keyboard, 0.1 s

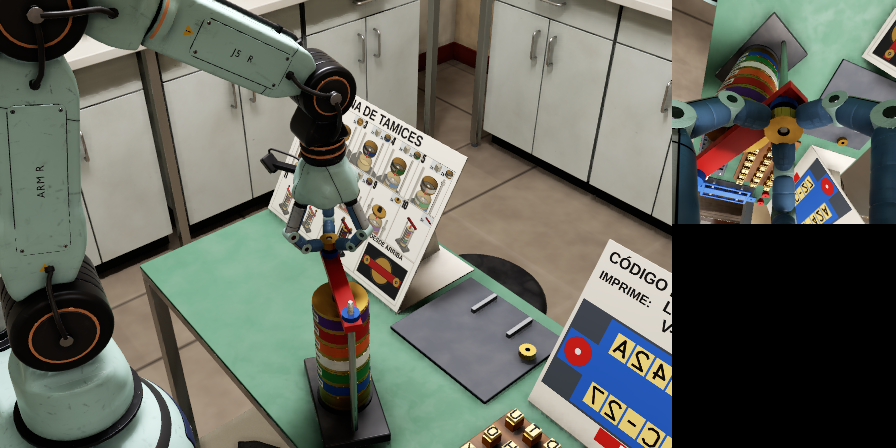R -34 663 850, 1 100 -1, 86 -1 50, 21, tips 0 -19 131, 16 8 131, -16 9 131. Base. Camera 922, -2 59 81, 100 4 0

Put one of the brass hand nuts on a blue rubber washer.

> r1 i1 e12 x15
